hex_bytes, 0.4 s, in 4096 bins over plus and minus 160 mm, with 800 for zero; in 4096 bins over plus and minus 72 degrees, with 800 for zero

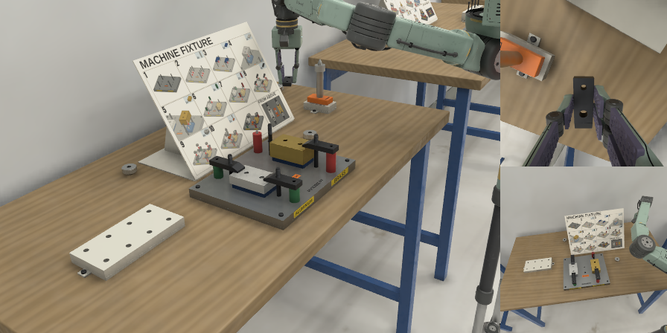R 85 499 1565, -1 100 0, -98 -1 19, 26. Base. Camera 581, -3 45 89, 100 6 0

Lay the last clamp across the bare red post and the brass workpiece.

AD18024388028029C0D7C800800800
